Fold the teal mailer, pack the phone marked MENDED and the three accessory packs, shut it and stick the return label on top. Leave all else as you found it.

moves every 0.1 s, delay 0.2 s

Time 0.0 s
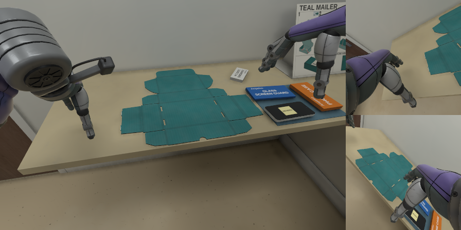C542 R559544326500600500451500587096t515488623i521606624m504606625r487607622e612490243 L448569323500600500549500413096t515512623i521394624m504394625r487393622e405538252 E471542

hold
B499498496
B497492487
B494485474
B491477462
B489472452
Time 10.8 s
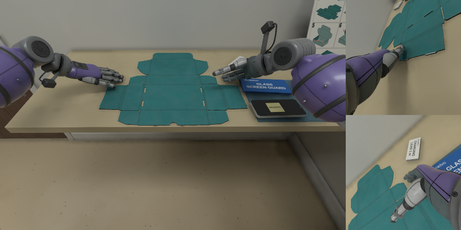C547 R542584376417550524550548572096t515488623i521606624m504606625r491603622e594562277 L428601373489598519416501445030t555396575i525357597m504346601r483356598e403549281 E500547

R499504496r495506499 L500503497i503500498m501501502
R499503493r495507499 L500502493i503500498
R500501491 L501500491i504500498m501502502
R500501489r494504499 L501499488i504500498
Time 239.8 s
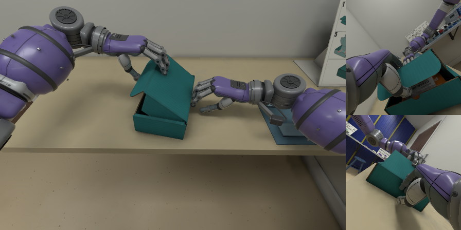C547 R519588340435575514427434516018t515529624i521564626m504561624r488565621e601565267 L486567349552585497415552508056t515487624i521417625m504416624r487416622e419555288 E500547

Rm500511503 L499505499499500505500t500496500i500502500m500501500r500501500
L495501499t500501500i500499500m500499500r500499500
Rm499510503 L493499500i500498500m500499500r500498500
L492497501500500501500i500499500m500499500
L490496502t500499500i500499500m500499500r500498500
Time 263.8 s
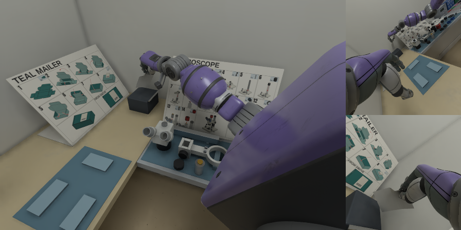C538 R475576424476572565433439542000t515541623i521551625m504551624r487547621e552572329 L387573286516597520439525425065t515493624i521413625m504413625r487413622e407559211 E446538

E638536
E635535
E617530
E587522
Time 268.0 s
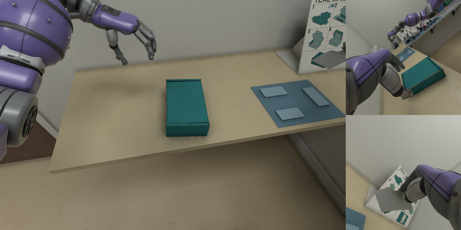C551 R637571372536572560492439578000t516540624i521552626m504550624r487547621e611567253 L475568355525597500403525501065t515493624i521413625m504413625r487413622e428554292 E497552

Li500499500
Lt500507500i500490498m500495499r500499500
Lt497522497i500475493m500482496r500489498
Lt500535489i500465486m500470491r500476494
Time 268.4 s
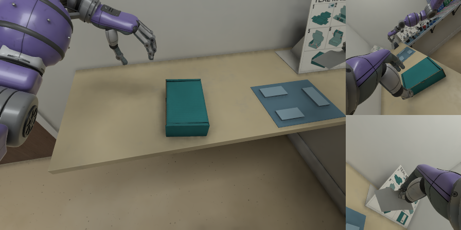C551 R637571372536572560492439578000t516540624i521552626m504550624r487547621e611567253 L475568355525597500403525501068t515495624i521411625m504412625r487412622e428554292 E497552

Lt501534483i500469484m500469488r500464487
Lt501522485m500475487r501473488
Lt500509492i500492494m500485491
Lt500503496i500497498r500491494
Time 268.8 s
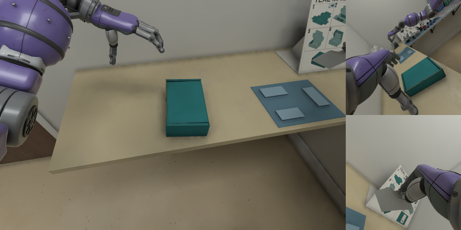C551 R637571372536572560492439578000t516540624i521552626m504550624r487547621e611567253 L475568355525597500403525501096t515531612i521375610m504380615r487382613e428554292 E497552

hold
R495500498 L504503499500500501500
R481501493501498500500 L516511496500500503500r500499499
R466502487501497500500 L529520492500500505500
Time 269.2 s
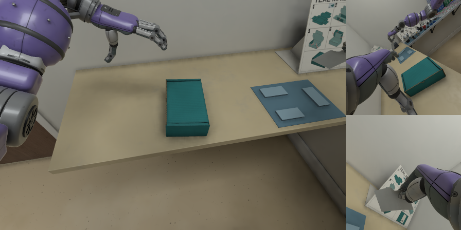C551 R637571372536572560492439578000t516540624i521552626m504550624r487547621e611567253 L475568355525597500403525501096t515537606i521370607m504370608r488370605e428554292 E497552

R457503482501497500500t501506498 L538526489500500506500
R453503481502496501500t501507497 L542529488500499507500
R452503481502496501500t501508497i500495498m500498498 L544531488500499507500
R452503481501496500500m500497498 L543532489500500507500
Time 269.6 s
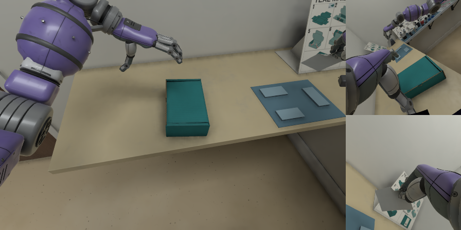C551 R620572365533570563488437577000t515541624i521552626m504550624r487547621e607576246 L489578351516599500401516501096t515537606i521370607m504370608r488369605e434561291 E497552

R451503481501496500500 L538533490500500506500
R452503481502496501500t501508497 L533533491501500505500
R451503480502496501500 L528533491501500503500
R453502481501496500500 L521526493500500502500
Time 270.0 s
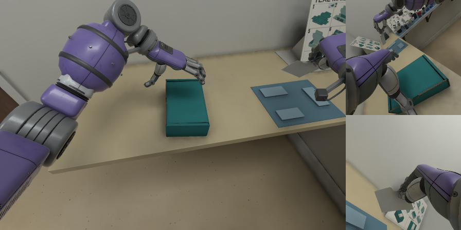C551 R602573359530569566485435575000t515541624i521551625m504550624r487547621e602583241 L503590347508600499400508500096t515537606i521370607m504370608r488369605e440565290 E497552

R456502483501496500500 L511514496
R464502486501497500500t501507498 L504504499
R479502492t501505499i499496499m500498499
R493500498500499500500
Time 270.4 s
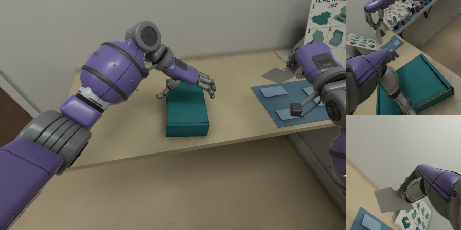C551 R583573351526567569481433572000t515541623i521552625m504550624r487547621e594591237 L510599345505600499400505500096t515537606i521370607m504370608r488369605e446570289 E497552

hold
hold
L500511499500499506500
L502520498500499511500
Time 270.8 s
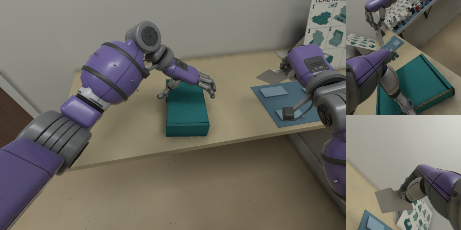C551 R580574350525567570480433572000t515541624i521552626m504550624r487547621e592593236 L510599345505600499400505500096t515537606i521370607m504370608r488369605e446570288 E497552

L503522498500499511500
L502518499500499507500
L500516499
L500512499
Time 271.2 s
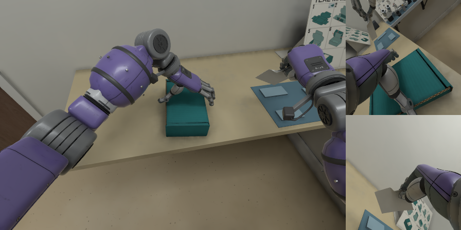C551 R580574350525567569480433572000t515541624i521552626m504550624r487547621e592593236 L510607344492600499400492499096t515537606i521370607m504370608r488369605e449570289 E497552

L500507500
hold
hold
Lt500497503i500503503m500503503r500504503
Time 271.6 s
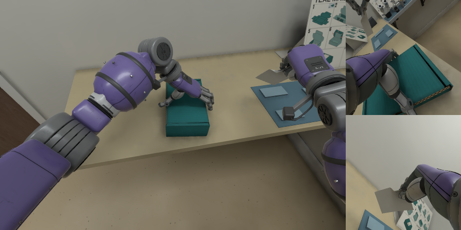C551 R580573350525567570480433572000t515541624i521552626m504550624r487547621e592593236 L510611344492600499400492499096t515537606i521370607m504370608r488369605e449571288 E497552

Lt500495505i500505504m500505504r500506505
Li500505505m500506505
Lt500497503i500505504m500506504r500505504
Lt500501498i500503502m500502501r500504503
Lt500499500i500501500m500500499r500504503
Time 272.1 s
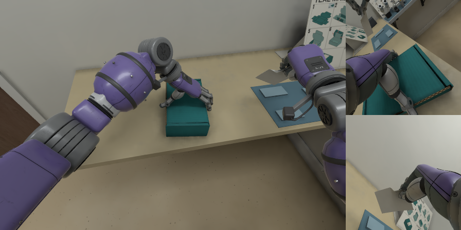C551 R580573350525567570480433572000t515541624i521552626m504550624r487547621e592593236 L510610344492600499400492499096t515533610i521375611m504375613r488375609e449571288 E497552

Lt500496502i500501500
Rt500505498 Lt500496503i500501501
Li500502502m500501501r500501501
Li500503502r500502501
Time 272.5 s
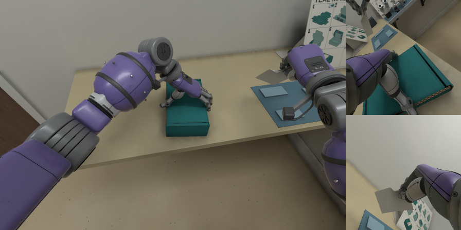C551 R580574350525567570480433572000t515541624i521552626m504550624r487547621e592593236 L510610344492600499400492499096t515532610i521376612m504376613r488379613e449571288 E497552

Lt500497502i500504502m500502501r500502502
Lm500501501r500501501
Lr500502501
L500501500500499500500r500503501
L501501500500493500500
L503501499500486500500r500502501
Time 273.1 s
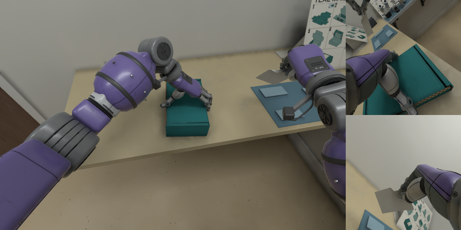C551 R580574350525567570480433572000t515541624i521551626m504550624r487547621e592593236 L511610344491600499400491498096t515531610i521378613m504378614r488380614e449571288 E497552

L504502499500481500500r499501501
L504502498500480500500
L504502499500480500500t502497502r499502501
L504502499500480500500t503497502r499503501
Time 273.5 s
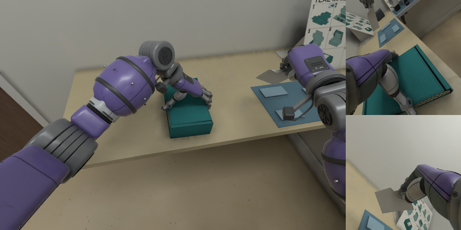C551 R580573350525567570480433572000t515541624i521551626m504550624r487547621e592593236 L512610343491600498403491476096t514532610i521379613m504378615r488379614e447574286 E497552

L504502500500480500500
L504502500500480500500t503497502
L504502500500480500500i499501500r499501501
L504502500500480500500
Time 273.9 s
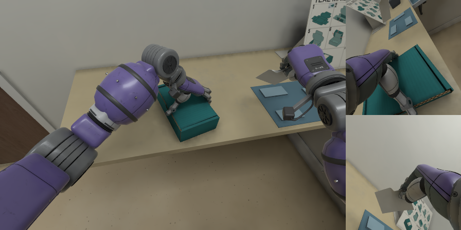C551 R580573350525567570480433572000t515541624i521551626m504550624r487547621e592593236 L514610343492600495413491451096t514532610i521379614m504378615r488380614e447578283 E497552

L503502500500480500500
L503502500500480500500r500503501e502506495
L503502500500480500500
L503502501500480500500t503497502
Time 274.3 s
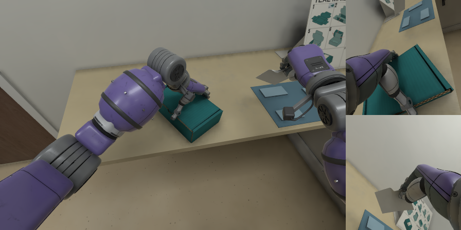C551 R580573350525567570480433572000t515541624i521551626m504550624r487547621e592593236 L515610343493600493430491430096t515532610i521379613m504378615r487380614e449580281 E497552

L503502501500480500500r499502501
L503502501501480500500
L503502501501481500500
L502502502500481500500t502497502
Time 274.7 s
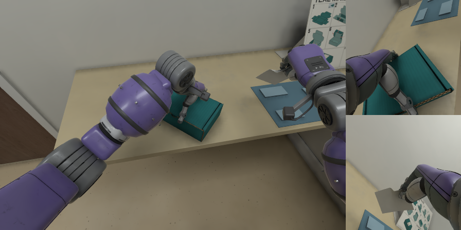C551 R580573350525567570480433572000t515541624i521551626m504550624r487547621e592593236 L516610344495600492451491413096t515532610i521379613m504378615r488380613e452582280 E497552

L502502502500480500500
L502502502501480500500e508499500
L501502501501480500500e504495504
R500501500 L501502502500480500500e503492506
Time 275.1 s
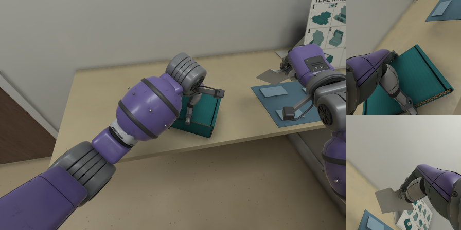C551 R580573350525567570480433572000t515541624i521551626m504550624r487547621e592593236 L517610344498600491475491404096t515532610i521379613m504378615r487380613e457582279 E497552

L501502502500480500500e505492507
L501502502500480500500r500502501e505491507
L500502502501480500500e506491507
L499502503501480500500e507490507
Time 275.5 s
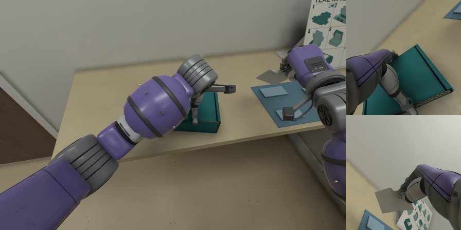C551 R580574350525567569480433572000t515541624i521551626m504550624r487547621e592593236 L518610345500600491502491400096t515532610i521379613m504378615r488380613e458578282 E497552

L499502502500480500500e508490507
L500502502500481500500r499502501e508489507
L500501501500487500500
hold
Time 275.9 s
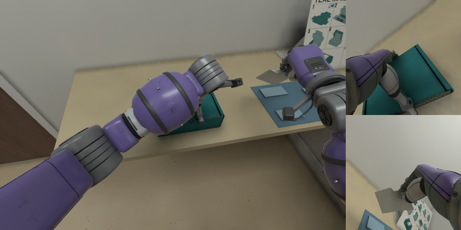C551 R580574350525567569480433572000t515541624i521551626m504550624r487547621e592593236 L518610346503600491528491404096t515532610i521379613m504378615r488380613e461574285 E497552

hold
Lt501498501
Lt500499500r500501500
Lt500500499i500499500r500499500
Lt500501499i500498499m500498499r500498499
Lt501502499i500497498m500497498r500498498
L500501500t501502499i500497497m500496497r500497497
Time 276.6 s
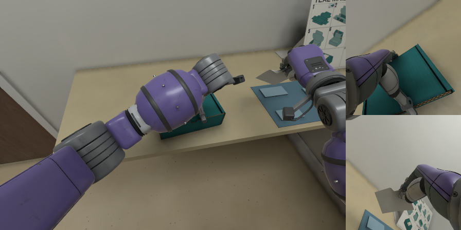C551 R580574350525567570480433572000t515541624i521551626m504550624r487547621e592593236 L517611346503600491533491406096t515533608i521378613m504377614r488379613e462574285 E497552

Li500497497m500497497
Lt500501499
Rt499505498m501499500
hold
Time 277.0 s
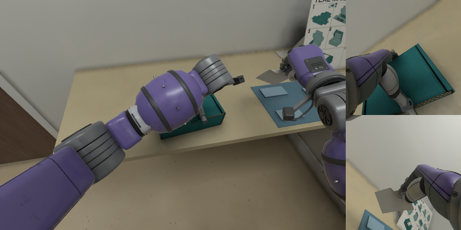C551 R580574350525567570480433572000t515541624i521551626m504550624r487547621e592593236 L517611346503600491533491406096t515535607i521374609m504373611r488376610e462574285 E497552

hold
Li500499499m500497498r500496496
L500498500i500497498r500493494
L500488500m500497498e497492506
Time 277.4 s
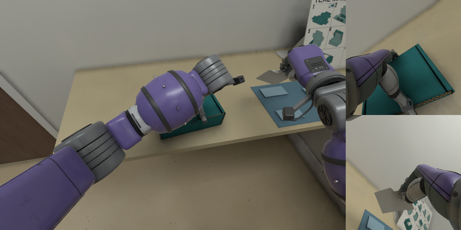C551 R580574350525567570480433572000t515540624i521551626m505550624r487547621e592593236 L517611346503600491533491406096t515536607i521374609m504373610r488375609e462574285 E497552

L499477500m501500500r500499499e494484512
L496470500501503501500t500499501i500500501m500501501e486478515
L492471499502506501500t500497503i500502502m500503503r500503502e482481513
L488478498503509501500t500498501i500501500m500501500r500503503
